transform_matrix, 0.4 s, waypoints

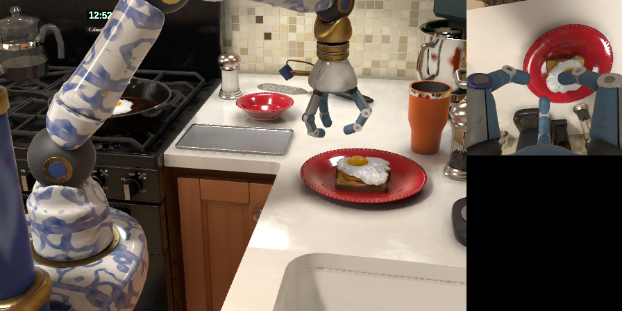R 376 -397 1046, 0 -2 -100, 85 -52 1, 45, tips 0 -31 133, 26 15 133, -26 15 132. Base. Camera -820 -628 1539, 86 31 -41, 33 -94 -3
matrix: 0.520 0.854 0.002 0.376 0.854 -0.520 -0.017 -0.397 -0.013 0.010 -1.000 1.046; gripper: 0.045; thumb: 0.000 -0.031 0.133; index: 0.026 0.015 0.133; middle: -0.026 0.015 0.132
base: 0.000 0.000 0.000

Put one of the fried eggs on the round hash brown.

matrix: 0.520 0.854 -0.003 0.333 0.854 -0.520 -0.007 -0.312 -0.007 0.001 -1.000 1.073
